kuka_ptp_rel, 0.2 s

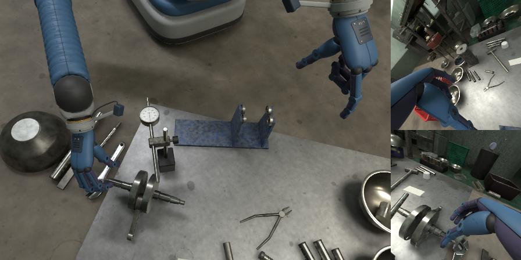R joints 23 27 10 91 20 -47 47, 711 -583 128, 29 29 -91, 71 -71 0, 46, tips 15 11 144, 23 72 142, 6 72 142, -10 72 137. L joints 64 -10 -32 88 -10 -91 32, 864 -138 425, 0 0 -100, -100 0 0, 85, tips 15 27 139, 15 -111 142, 6 -35 81, -9 -31 71. Torso joints 22. Camera 1029 -570 865, -39 30 -87, 49 87 8

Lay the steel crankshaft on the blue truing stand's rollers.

R: PTP_REL {A1 0.27, A2 -0.33, A3 -0.31, A4 -1.48, A5 -0.08, A6 1.29, A7 -0.40}
R: GRIP(46.3)
L: GRIP(85.2)
